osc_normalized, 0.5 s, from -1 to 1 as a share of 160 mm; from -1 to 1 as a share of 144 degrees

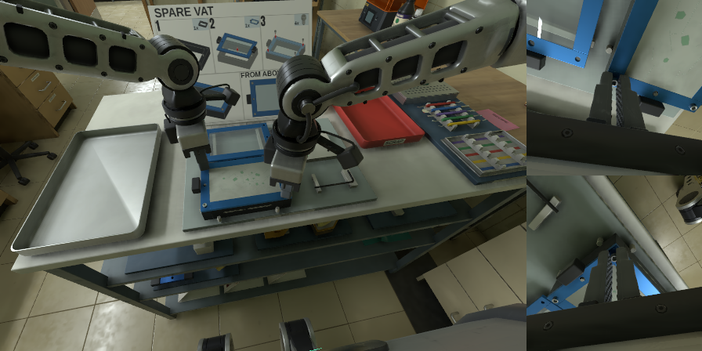R 356 -102 65, 0 0 -100, -90 44 0, 7. L 458 62 64, 0 0 -100, -99 -14 0, 7. Base. Head -10 50. Camera 115 -13 411, 63 -11 -77, -17 -99 0

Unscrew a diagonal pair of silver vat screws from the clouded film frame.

[0.001, -0.002, 0.001, 0.000, 0.000, -0.084, 0.60, -0.002, 0.001, 0.001, 0.000, 0.000, -0.085, 0.60, 0.000, 0.000, 0.000, 0.000, 0.000]
